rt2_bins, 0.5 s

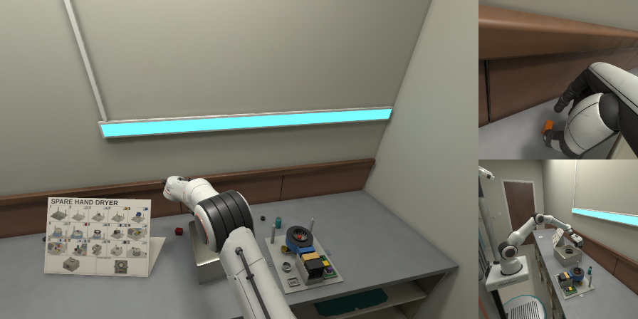R 833 147 78, 18 9 -98, 59 -81 3, 22, tips 21 36 177, 22 97 178, 9 62 105, -14 57 94, -30 55 85. Base. Camera 32 136 776, 86 -21 -47, -24 -97 0

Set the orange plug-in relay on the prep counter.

0 128 128 120 128 128 128 214 128 128 128 128 128 128 128 128 128 128 128 128 128 128 128 128 128 128
